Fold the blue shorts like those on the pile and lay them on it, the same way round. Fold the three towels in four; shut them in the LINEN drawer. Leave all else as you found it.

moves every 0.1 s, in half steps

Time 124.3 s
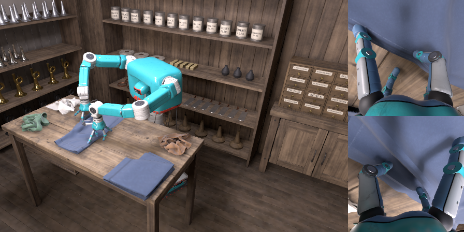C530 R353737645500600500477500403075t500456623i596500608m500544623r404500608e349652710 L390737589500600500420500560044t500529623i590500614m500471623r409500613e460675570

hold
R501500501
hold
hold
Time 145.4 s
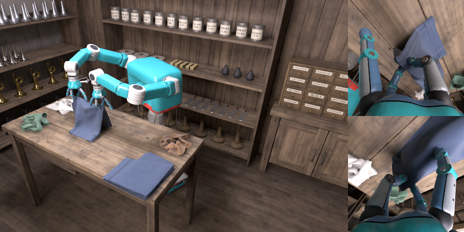C530 R346688633499600500465500406002t500496621i576500621m500511622r425500622e358635705 L391692610500600500466500406003t500510620i584500618m500494619r424500622e453653576

R511442514500506500500 L504448504500504500500e501466507
R511444514500506500500 L504450504500506500500e507454507
R512444516500508500500 L507448504500506500500e507458507
R515444516500508500500 L507448504500506500500e504460510
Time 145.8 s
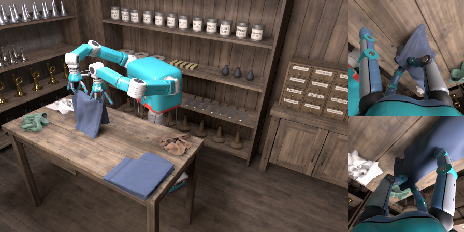C530 R348676636499600500460500408002t500496621i576500621m500511622r425500622e359629708 L392682611500600501462501408003t500510620i584500618m500494619r424500622e454645577

R516446517500510500500 L506450503500506500500e505458511
R521450519500512500500 L507450504500506500500e507462510
R526452519500514500500 L508448506500508500500e508462512
R533454521500516500500 L510448502500512500500e511458512
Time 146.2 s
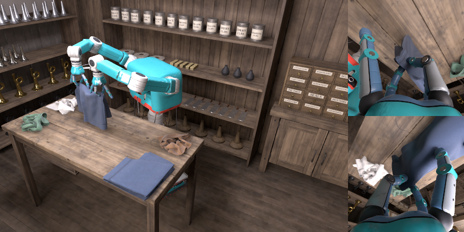C530 R353666640499600500451500413002t500496621i576500621m500511622r425500622e361623711 L393671611500600501457501410003t500510620i584500618m500494619r424500622e456636579

R538460522500518500500 L513450499500516500500e511464509
R538462522500520500500 L516452499500520500500e514470506
R540462522500520500500 L519452496500524500500e520464506
R540464522500520500500 L521452496500524500500e524460508
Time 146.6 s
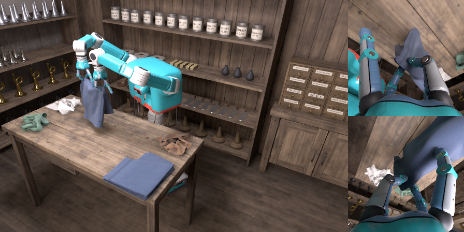C530 R361659645499600500439500421002t500496621i576500621m500511622r425500622e363617716 L396662610501600501443501418003t500510620i584500618m500494619r424500622e459628581

R540462522500520500500 L521452496500524500500e522466506
R536466521500518500500 L519458496500524500500e518474505
R531470518500514500500 L516464496500520500500e517476506
R524478513500512500500 L513470499500514500500e514480506
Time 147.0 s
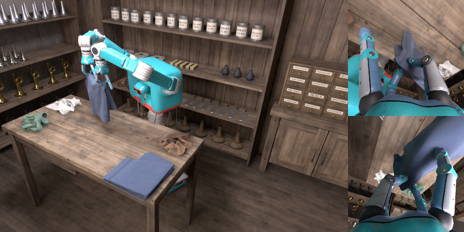C530 R368653649499600500430500429002t500496621i576500621m500511622r425500622e365612720 L399654610501600501431501428002t500510620i584500618m500494619r424500622e463622583

R517484509500508500500 L510478499499510501500e510484505
R508490506500504500500 Le507490502
L503494500500502500500
hold
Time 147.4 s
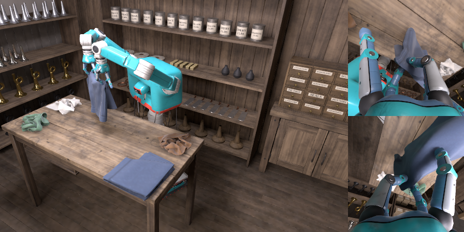C530 R369651650499600500428500431002t500496621i576500621m500511622r425500622e366610721 L400652609500600500428501430002t500510620i584500618m500494619r424500622e465619583

hold
hold
hold
hold
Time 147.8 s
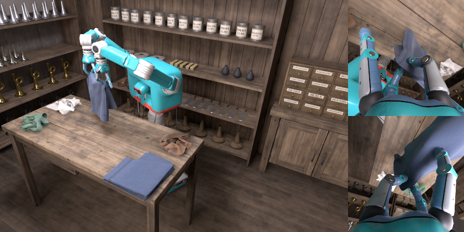C530 R369651650499600500428500431002t500496621i576500621m500511622r425500622e366610721 L400652609500600500428501430002t500510620i584500618m500494619r424500622e465619583

hold
hold
hold
hold
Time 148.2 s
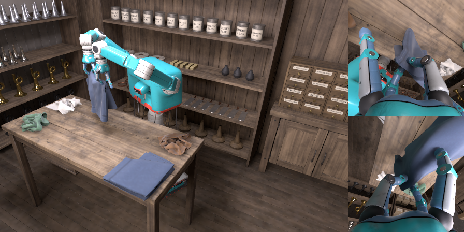C530 R369651650499600500428500431002t500496621i576500621m500511622r425500622e366610721 L400652609500600500428501430002t500510620i584500618m500494619r424500622e465619583

hold
hold
hold
hold
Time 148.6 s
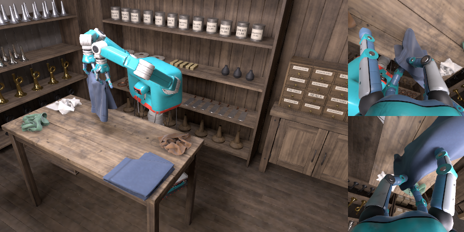C530 R369651650499600500428500431002t500496621i576500621m500511622r425500622e366610721 L400652609500600500428501430002t500510620i584500618m500494619r424500622e465619583

hold
hold
hold
hold
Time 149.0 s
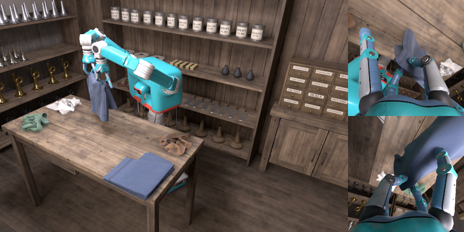C530 R369651650499600500428500431002t500496621i576500621m500511622r425500622e366610721 L400652609500600500428501430002t500510620i584500618m500494619r424500622e465619583

hold
hold
hold
hold
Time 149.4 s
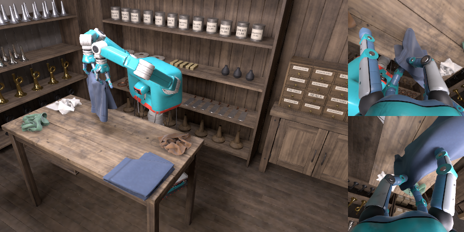C530 R369651650499600500428500431002t500496621i576500621m500511622r425500622e366610721 L400652609500600500428501430002t500510620i584500618m500494619r424500622e465619583

hold
hold
hold
hold
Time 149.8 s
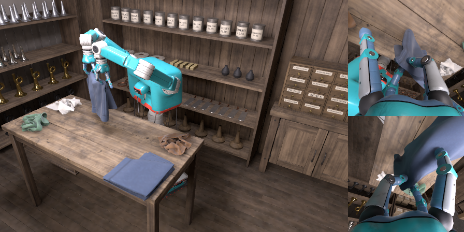C530 R369651650499600500428500431002t500496621i576500621m500511622r425500622e366610721 L400652609500600500428501430002t500510620i584500618m500494619r424500622e465619583

hold
hold
hold
hold
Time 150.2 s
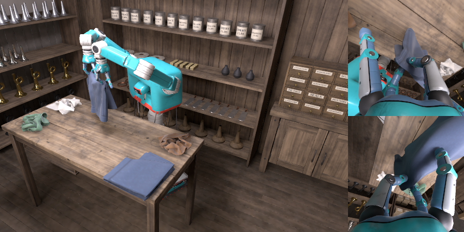C530 R369651650499600500428500431002t500496621i576500621m500511622r425500622e366610721 L400652609500600500428501430002t500510620i584500618m500494619r424500622e465619583

hold
hold
hold
hold
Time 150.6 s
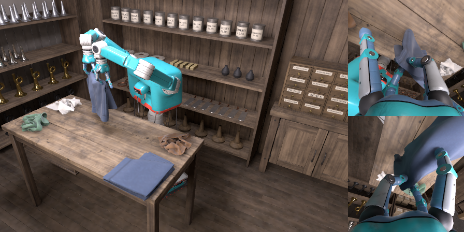C530 R369651650499600500428500431002t500496621i576500621m500511622r425500622e366610721 L400652609500600500428501430002t500510620i584500618m500494619r424500622e465619583

hold
hold
hold
hold
